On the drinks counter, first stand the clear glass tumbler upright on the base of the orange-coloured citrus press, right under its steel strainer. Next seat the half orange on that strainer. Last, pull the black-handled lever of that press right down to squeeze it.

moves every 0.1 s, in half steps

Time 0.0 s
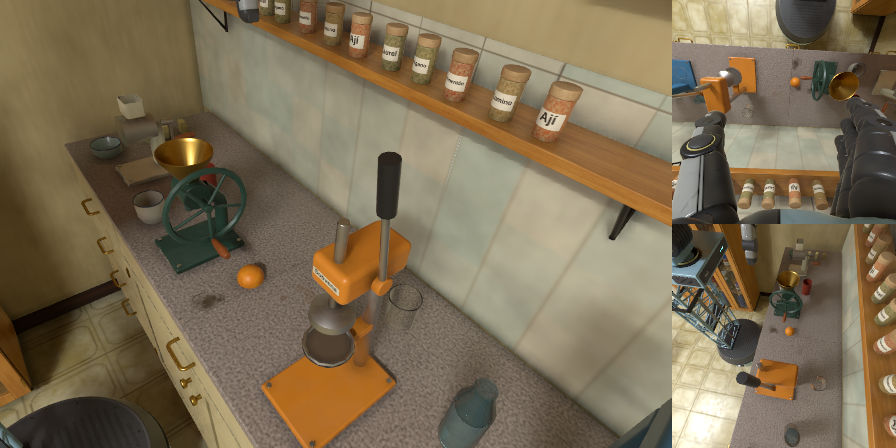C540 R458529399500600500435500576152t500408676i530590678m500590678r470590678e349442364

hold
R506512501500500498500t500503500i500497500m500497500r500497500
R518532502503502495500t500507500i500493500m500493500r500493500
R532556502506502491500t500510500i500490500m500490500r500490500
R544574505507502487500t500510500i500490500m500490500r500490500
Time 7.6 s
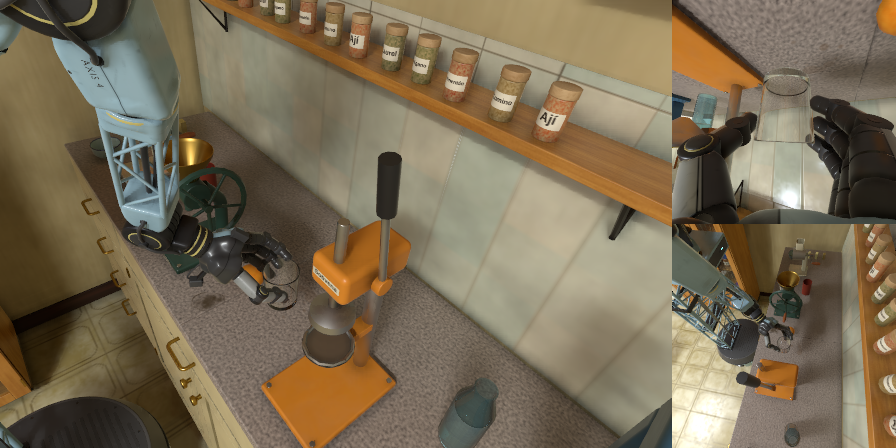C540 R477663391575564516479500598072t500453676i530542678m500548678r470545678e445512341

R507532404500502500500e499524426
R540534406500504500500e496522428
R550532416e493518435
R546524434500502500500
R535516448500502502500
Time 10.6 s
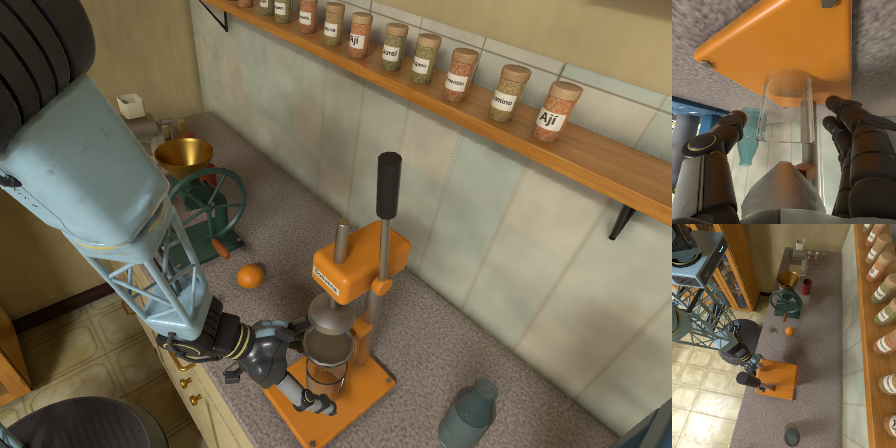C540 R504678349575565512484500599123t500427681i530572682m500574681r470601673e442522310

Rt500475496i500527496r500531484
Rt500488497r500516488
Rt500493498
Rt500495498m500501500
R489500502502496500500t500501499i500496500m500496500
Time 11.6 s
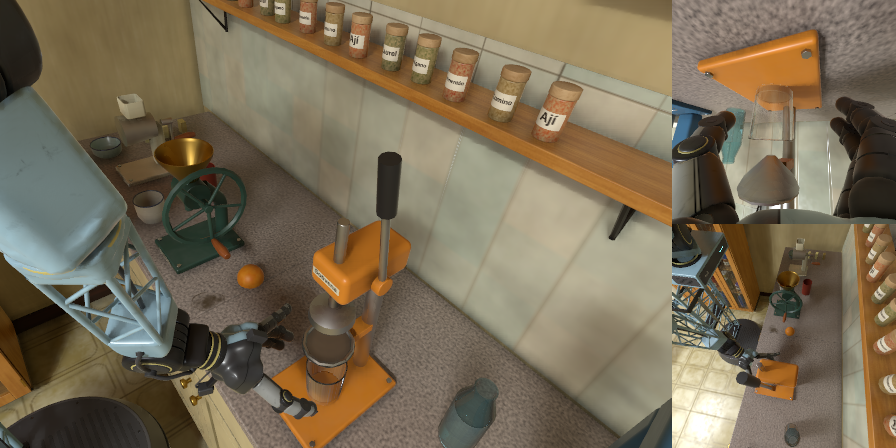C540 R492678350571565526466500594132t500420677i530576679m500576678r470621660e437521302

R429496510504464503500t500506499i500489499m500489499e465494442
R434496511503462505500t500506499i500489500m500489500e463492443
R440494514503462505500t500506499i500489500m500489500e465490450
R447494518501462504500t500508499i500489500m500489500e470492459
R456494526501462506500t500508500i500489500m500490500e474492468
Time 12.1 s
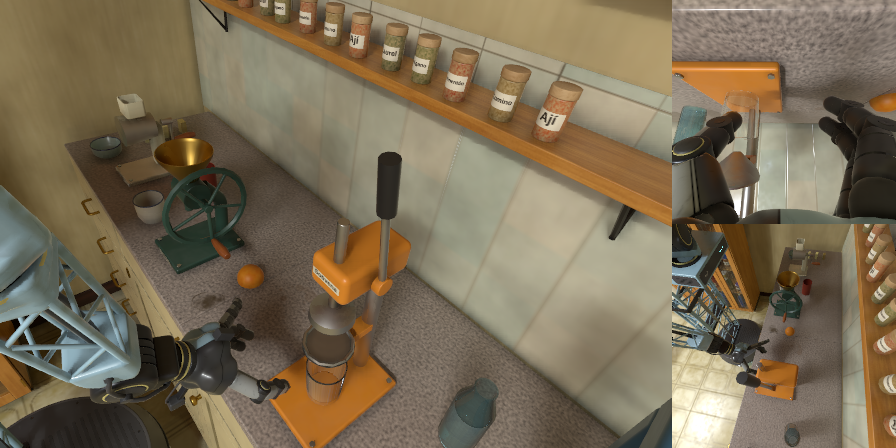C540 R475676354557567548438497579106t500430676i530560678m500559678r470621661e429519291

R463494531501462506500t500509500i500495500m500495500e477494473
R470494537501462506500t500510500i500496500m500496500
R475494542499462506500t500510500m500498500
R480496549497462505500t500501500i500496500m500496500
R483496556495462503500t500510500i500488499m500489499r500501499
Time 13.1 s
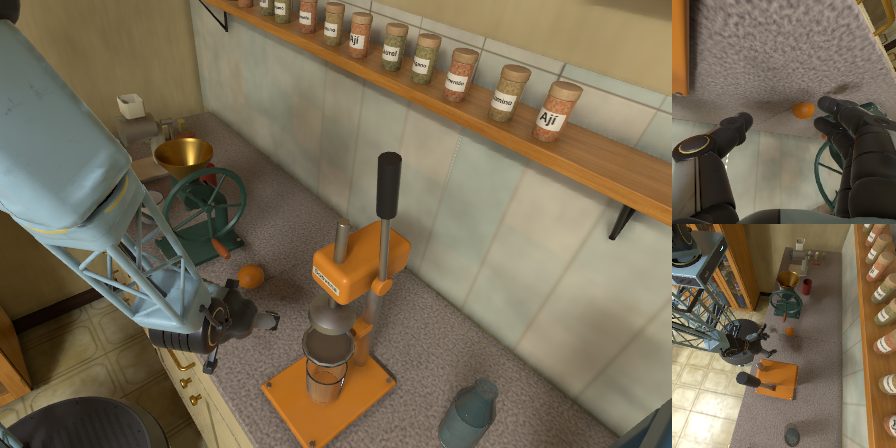C540 R463675381512574567403495523084t500445676i530552678m500552678r470620661e435514305

R498504571491462502500
R498506569493462503500
R498508569494462501500
R499510565494464501500e527504610
R502512562494466501500e522508602
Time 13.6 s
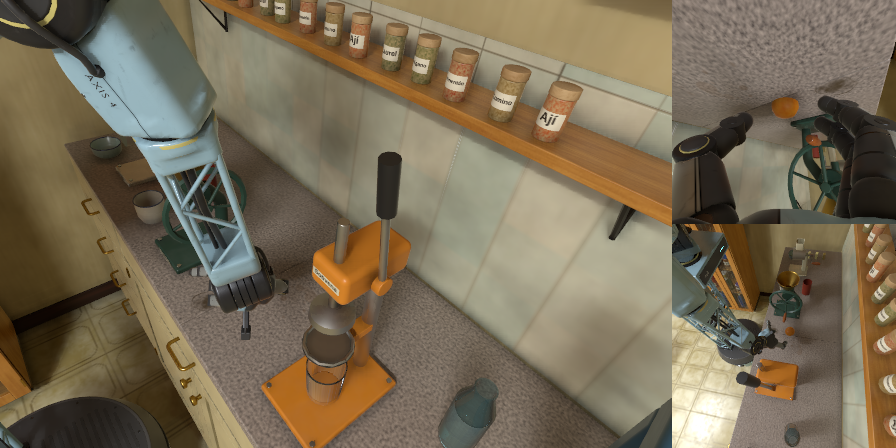C540 R462677400487578562401494487084t500445676i530552678m500553678r470620661e445512335

R501512555496468501500
R501512545498474502500
R500508531500482502500
R500504512
hold
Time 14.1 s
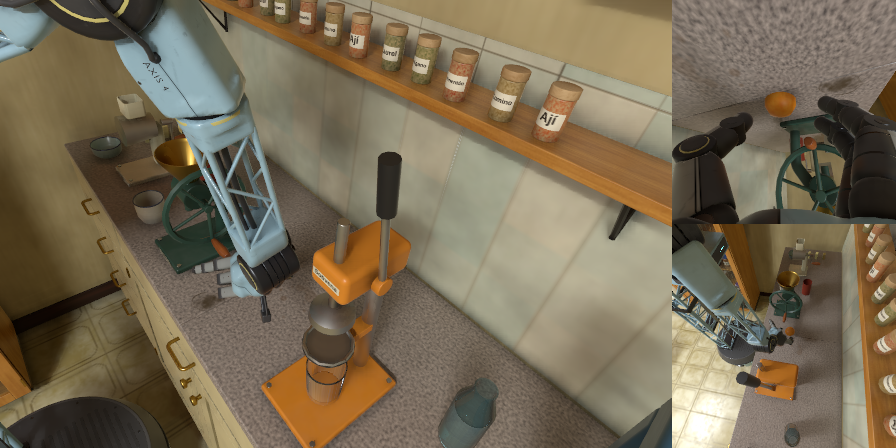C540 R462680408476578558405493471084t500445676i530552678m500553678r470620661e448515351

hold
hold
R501504516500492500500
R502510531502482502500
R503516546503474505500
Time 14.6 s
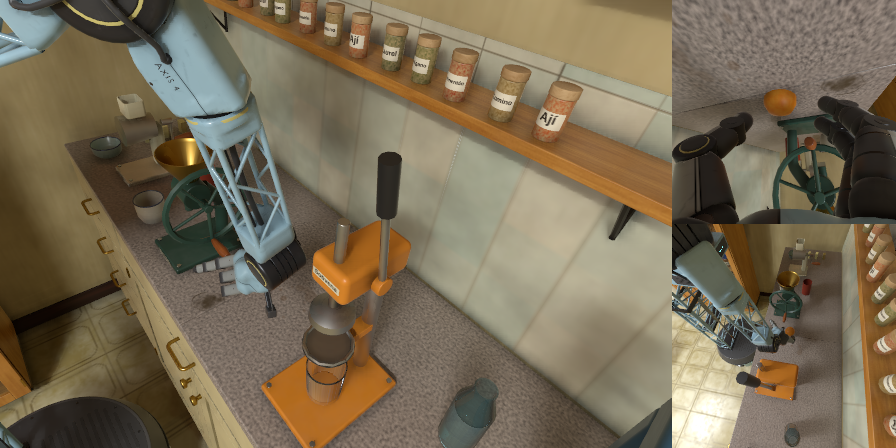C540 R462680411473578557407493465084t500445676i530552678m500553678r470620661e448517355

R505522548505472507500
R503526547507472514500
R499532545508474520500
R494532538507480524500
R492530531505488524500
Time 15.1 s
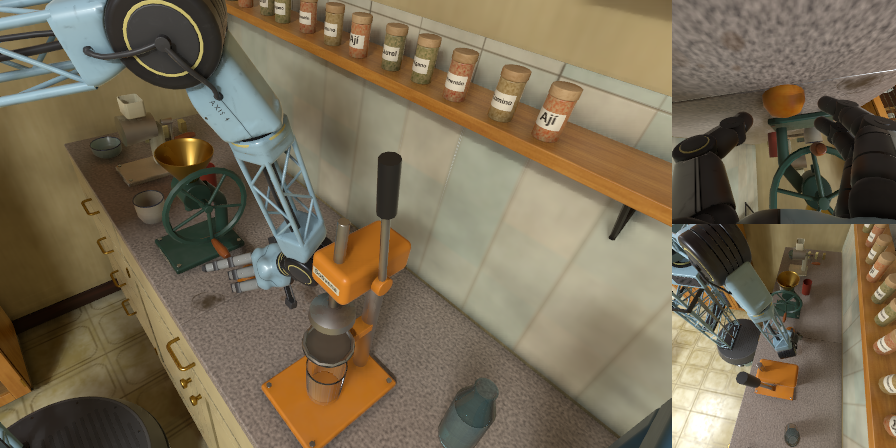C540 R462687422450569552419483444084t500445676i530552678m500553678r470620661e453533370

R489524522503494523500
R489518516504496521500
R492514511503498517500e508544502
R493510507502498511500e506532501
R495504503501500506500e503516496
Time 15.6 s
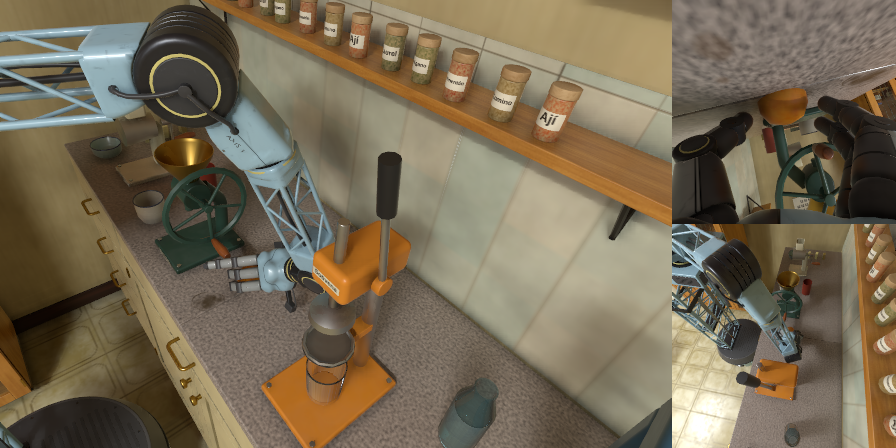C540 R459691426437558551425471440084t500445676i530552678m500553678r470620661e456547373

hold
hold
hold
R500504502t500502500i500498500m500498500
R500508502t500505500i500495500m500495500
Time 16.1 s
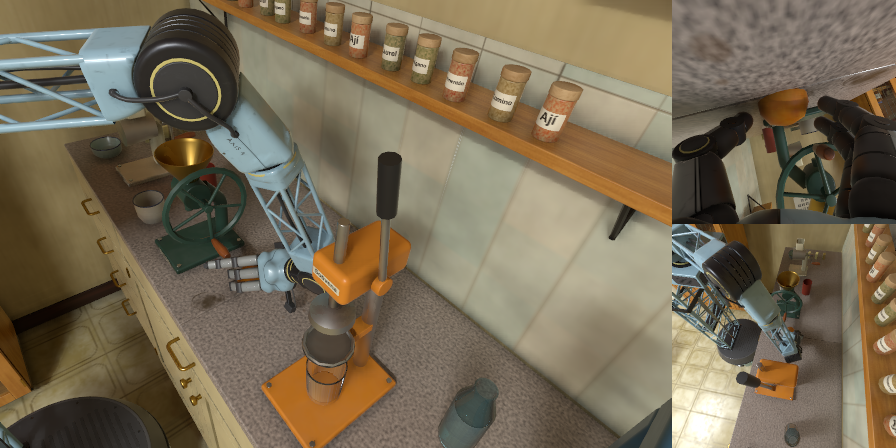C540 R459692427437557552425471440083t500446676i530552678m500552678r470620661e456548373

R500510502t500508500i500491500m500491500
R498512502t500511500i500489500m500489500
R496514501t500512500i500488500m500488500
R496514501t500512500i500494500m500489500
Rt500510500i500503500m500495500
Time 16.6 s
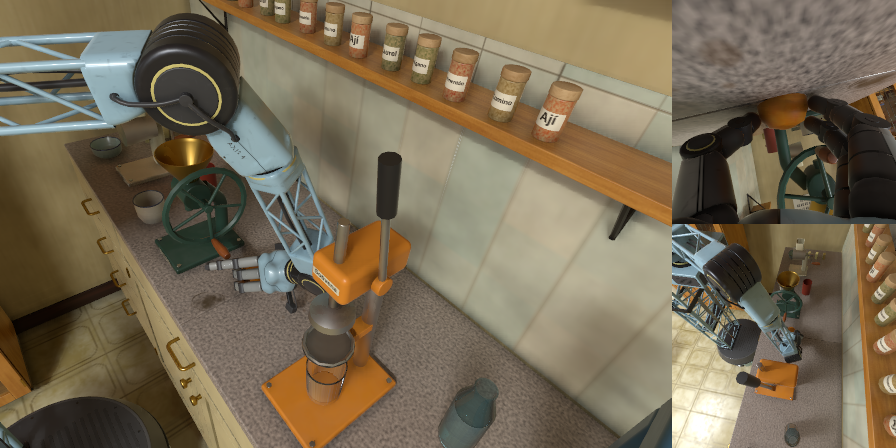C540 R460693427437557553425473440057t500457676i530540678m500537678r470620661e456549373

R494510499t500500501i500499500m500499500
Rt500510498i500488498m500492498r500503497
Rt500521495i500479496m500482496r500499500
Rt500532490i500474494m500475493r500496503
Rt500530491i500477494m500478494r500494504
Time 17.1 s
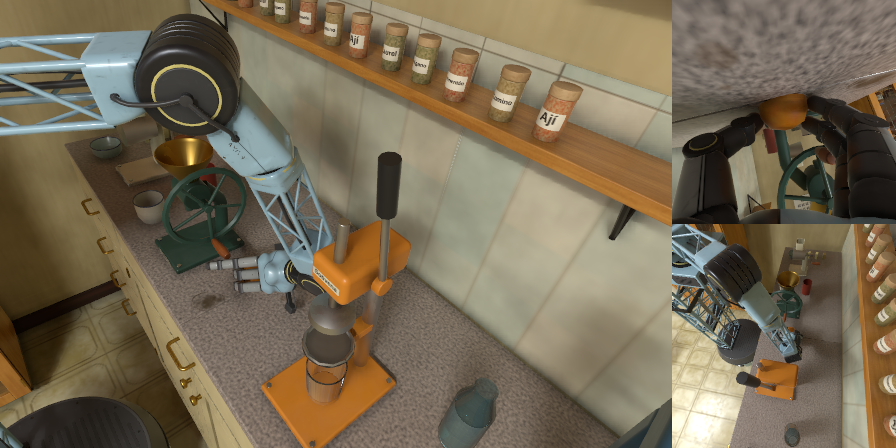C540 R459693427437557552425471440050t500461675i530537677m500534677r470613666e456549373

Ri500476494m500477493r500496503
Rt500525493i500478495m500479494r500498502
R498502500t500522494i500480496m500480495
R500496500t500520495i500481496m500482496r500500499
R509492498500502500500t500519495i500483496m500483496r500499500
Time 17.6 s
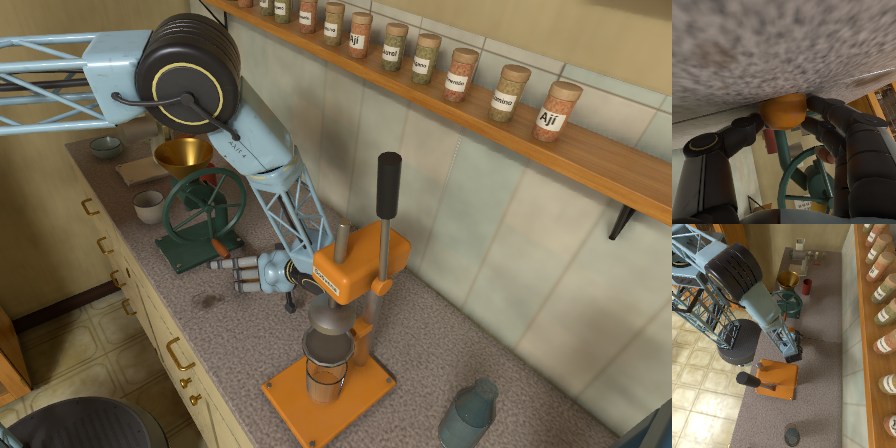C540 R459693427437557552425471441049t500461675i530536678m500534677r470608670e456549374

R517484495500506500500t500519496i500484497m500484497r500496502
R527472495500512500500t500518496i500485497m500485497r500493504
R531460498500518500500t500517496m500486497r500492504
R524446505500526500500i500486497r500494503
R516436513500530500500t500516496i500487497m500487497r500495502
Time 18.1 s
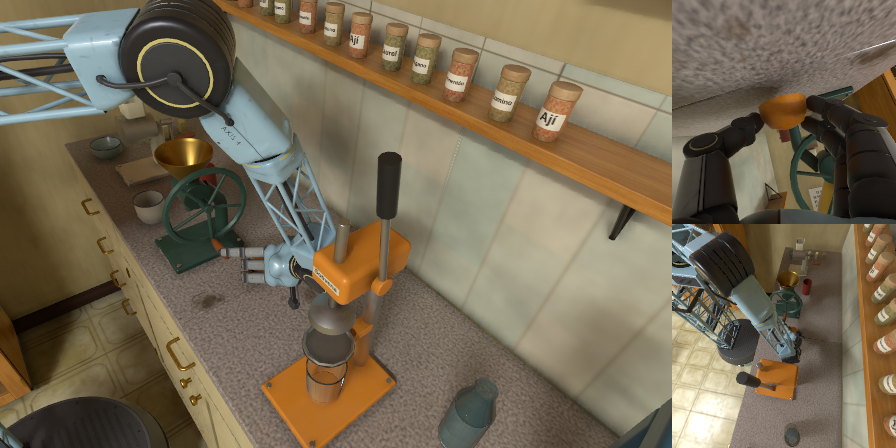C540 R466683428445558561417470453049t500461675i530536678m500534678r470600674e455541369

R503430517500534500500m500488497r500495502e484418458
R495430513500536498500e480414449
R488432498500536500500
R483438482500536500500
R482442460502536500500
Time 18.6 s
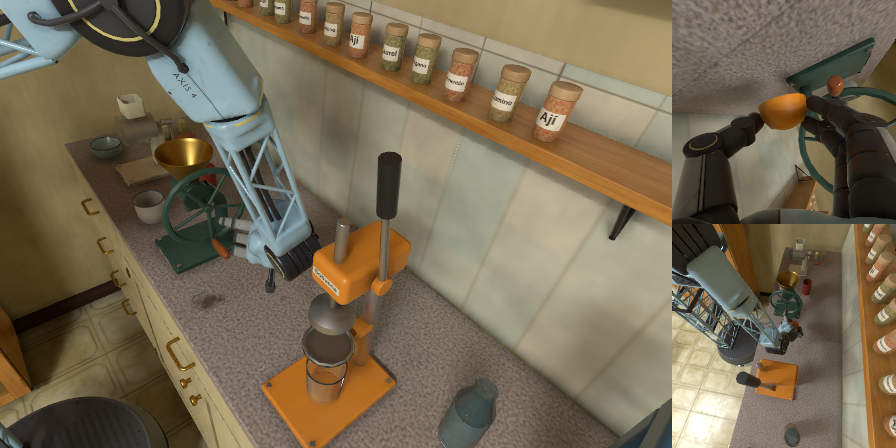C540 R465668429465558573407471479050t500461675i530536678m500534678r470595676e450520357

R482444437502538500500
R491448413502536500500
R498454400502534500500e462446407
R508460391500530500500e461456410
R514464389500528502500
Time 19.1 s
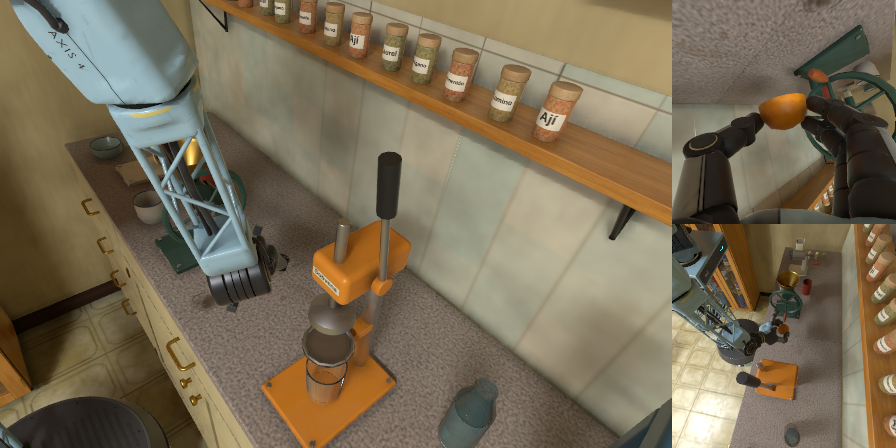C540 R464654404493558581405471512050t500461675i530536678m500534678r470595676e440504334

R520468390502526502500
R522470392502526500500
R524472391500526500500
R527474387500526500500e463476441
R531474390500526500500e464482444
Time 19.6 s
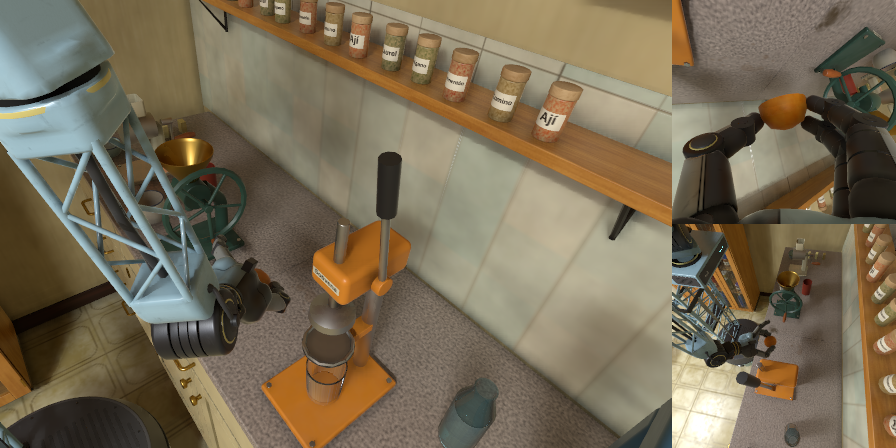C540 R470647378510558581410471532050t500461675i530536678m500534678r470595676e431496319

R534476391500526500500e467484450
R539476398500526500500e470486459
R544478405500526500500
R549482418500524500500
R552484435500520498500
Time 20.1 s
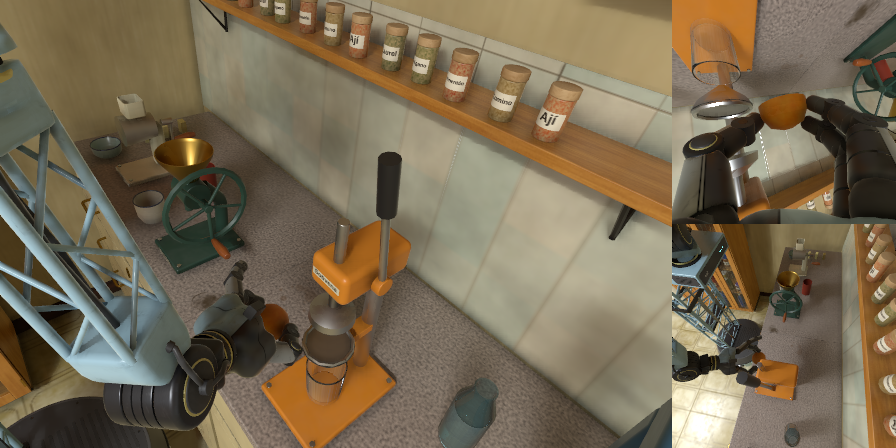C540 R483641351529558576420470553050t500461675i530536678m500534678r470595676e423493309

R550490457500518498500
R542494472500514500500
R525498487500508500500
hold
R500500500
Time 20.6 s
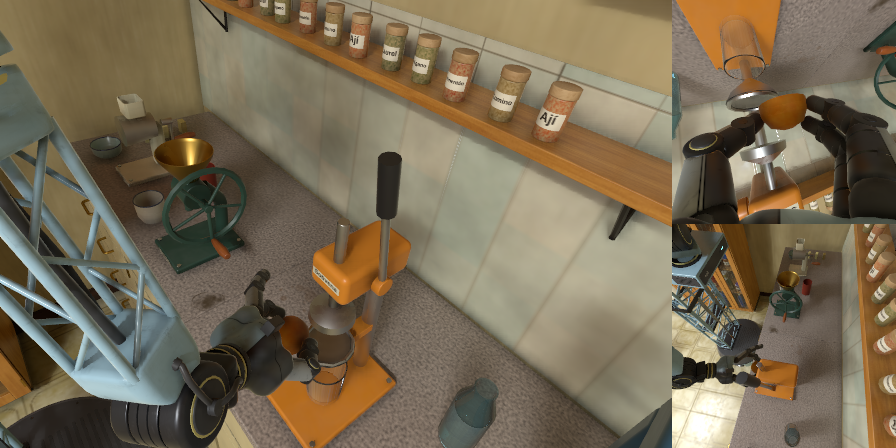C540 R490640346535558574425470559050t500461675i530536678m500534678r470595676e423493307

hold
R502500500500502500500
R513502498500504500500
R526502495500506500500
R539506498500508500500
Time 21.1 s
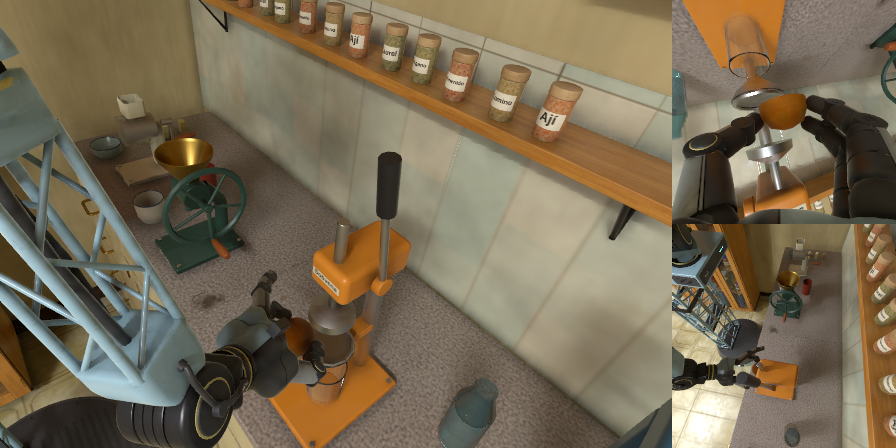C540 R494640345537558573427470561050t500461675i530536678m500534678r470595676e424494307

R546512503500508500500e513518498
R547516510500508500500
R545516511500508498500
R536514513498508498500
R530510512498506500500
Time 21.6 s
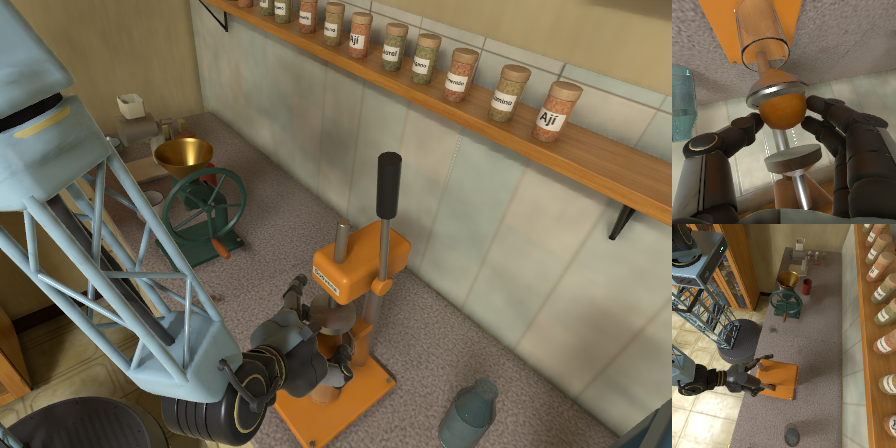C540 R505644347542557570430471565050t500461675i530536678m500534678r470595676e428499308

R521508508500504500500
R516506503
R508506502500502500500
R502504500
R498504502
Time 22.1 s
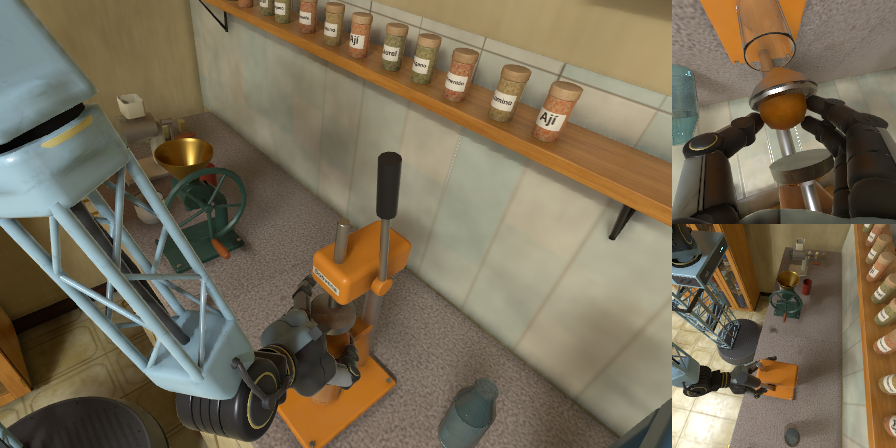C540 R508646348543558569432471567050t500461675i530536678m500534678r470595676e430502309

R498504500
hold
hold
hold
R500498500
R498496500
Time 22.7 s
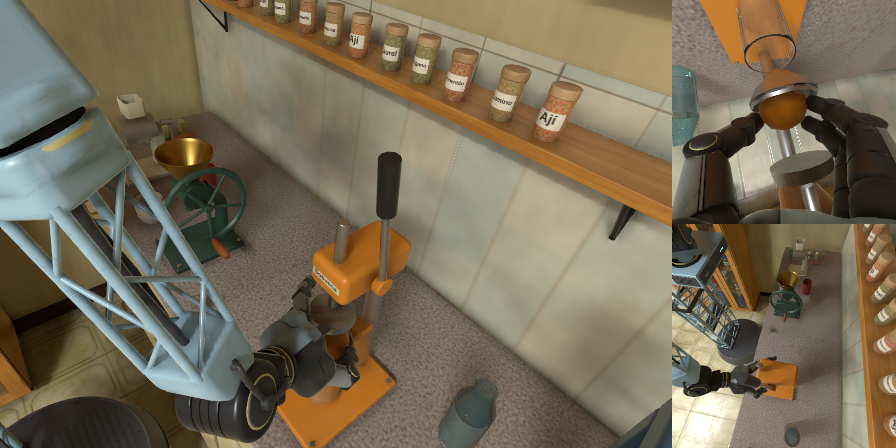C540 R508647348543558569432471567050t500461675i530536678m500534678r470595676e430502309

R492494498
R488496500
R492500498
R496504499
R500504500
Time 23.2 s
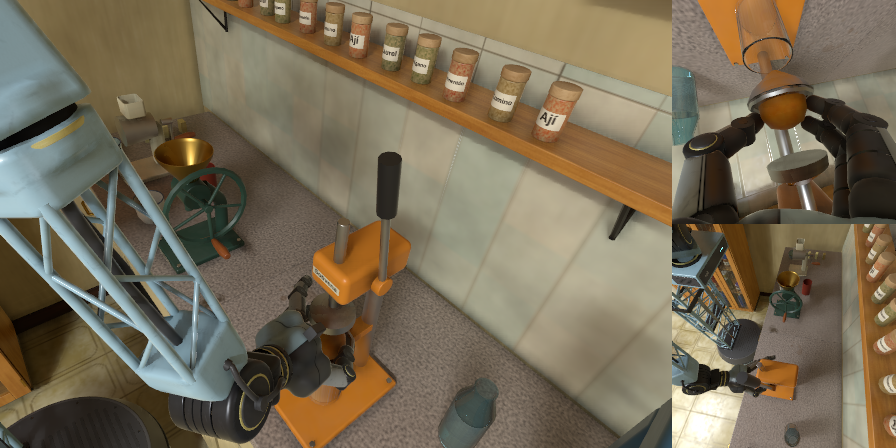C540 R506646348543557569432471567050t500461675i530536678m500534678r470595676e429501308

R500506500
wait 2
Rt500508499i500493499m500493499
Rt500499500i500499500m500499500
Ri500501500m500501500
Rt500499500
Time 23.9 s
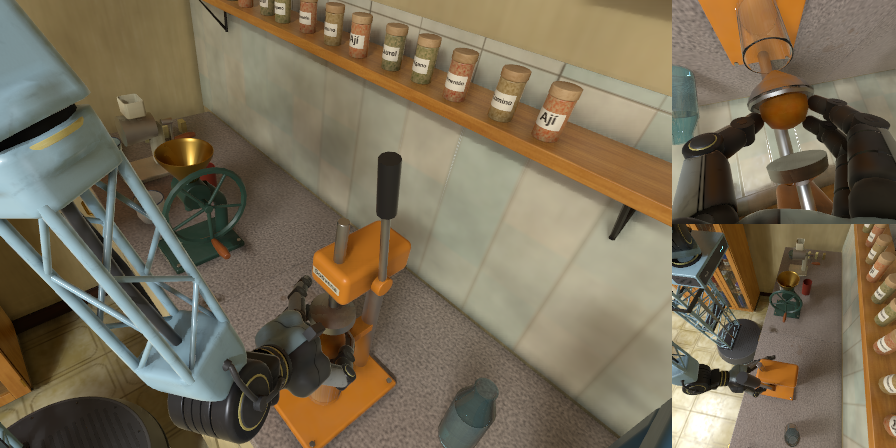C540 R506646348544557569431471567053t500461675i530539678m500537678r470595676e429501308

R500506500t500498500
Ri500499499m500500499
Rt500494500i500502499m500502499
Rt500493501
Rt500492501i500501500m500502500
Rt500492501m500501500
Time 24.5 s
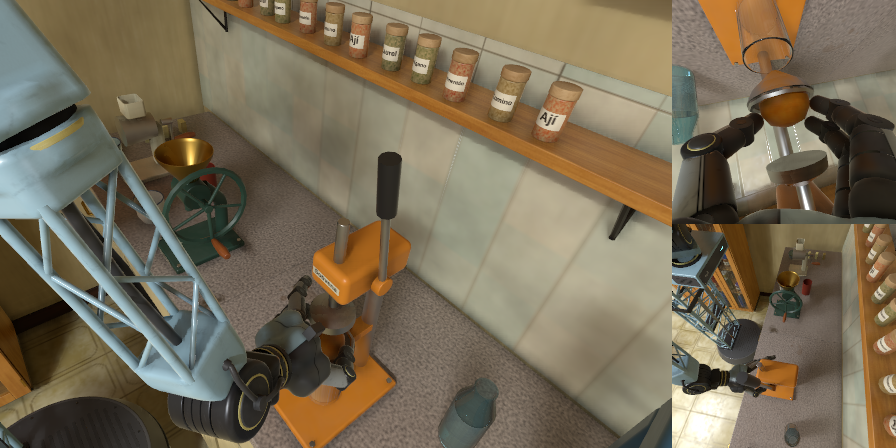C540 R506646348544557569431471567056t500460675i530542678m500539678r470595676e429501308

Rt500491501
Rt500490501
Rt500490501
Rt500497500m500501500r500505497
hold
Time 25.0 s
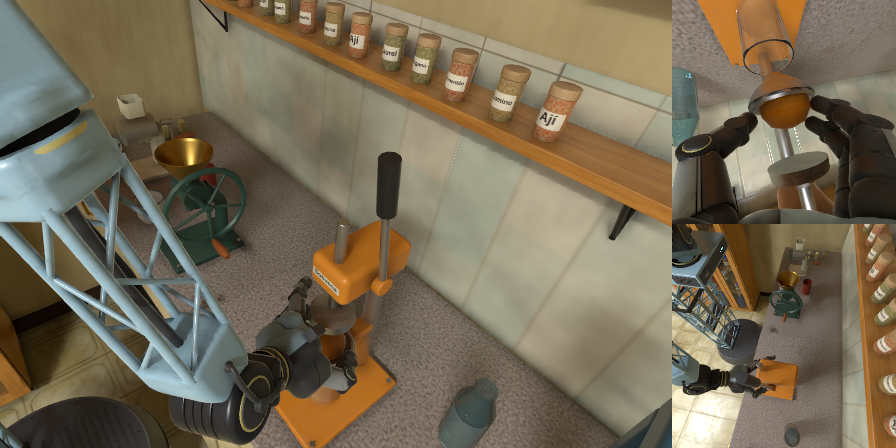C540 R506647348543558569432471567065t500451675i530542678m500540678r470596675e430502308

Rt500501500r500505498
R500500500t500503500i500497500m500497500r500526483
R498496500t500505500i500495500
R498494502
Rt500505500
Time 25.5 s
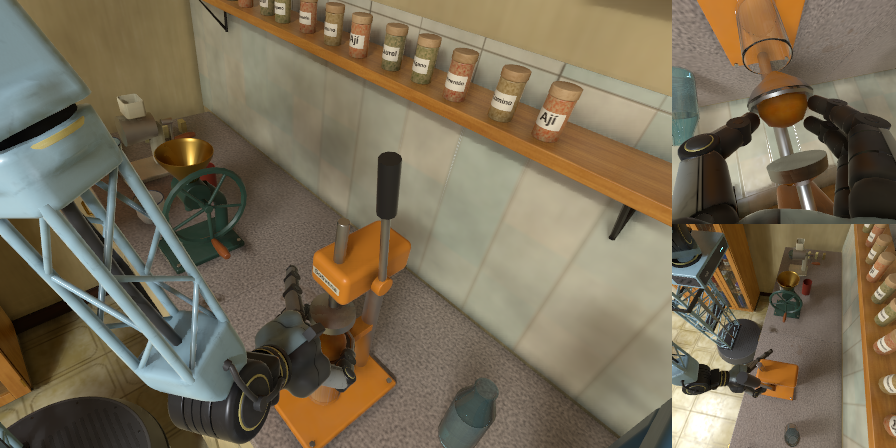C540 R506646348543558569432471567059t500455675i530539678m500538678r470623658e429501309

Rt500505500
hold
R502498500t500501500
R502498502t500504500i500496500m500497500r500497503
R503500505t500507499i500493499m500494499r500493506
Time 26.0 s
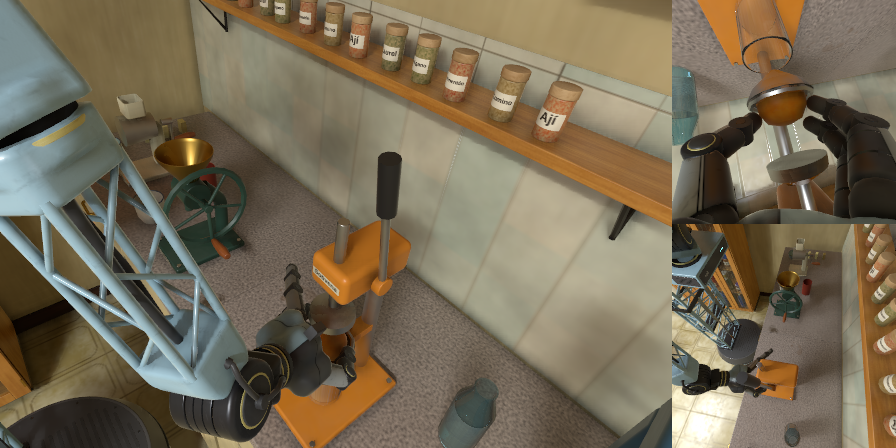C540 R506646348543558569432471567054t500458676i530537678m500536678r470623658e429501309

R503500505t500508499m500494499
R504500503t500508499i500493499m500494499r500492506
Rt500505499i500494499m500497500r500492506
Rt500503500i500495500r500492506
Rt500501500i500496500m500501501r500492505
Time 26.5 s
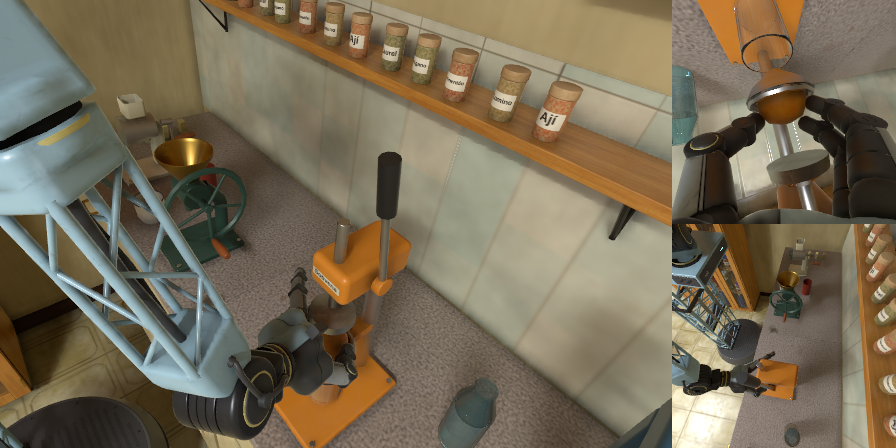C540 R507646349543558569432471567045t500462675i530536678m500530677r470611668e430501309

Rm500502501
Rt500501500i500498500m500501500r500499500
Ri500500499m500499500r500505497
Rt500500499i500501500
Rt500499500m500500499
Rt500498500i500501500m500502500
Rt500498500i500501500
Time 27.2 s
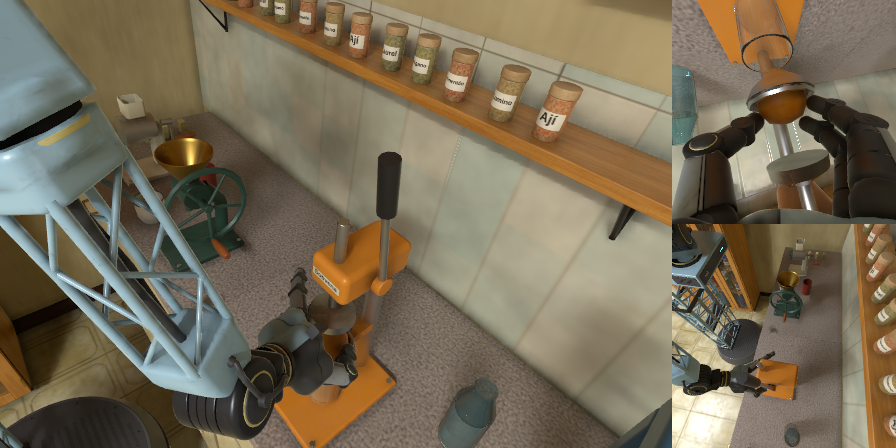C540 R507646349543558569432471567048t500460675i530538678m500531677r470612667e430501309

Rt500494500i500505500m500506500
Rt500489500i500508500m500512500r500506495
Rt500489501i500510500m500515501r500509493
Rt500493501r500510492
Rr500507494
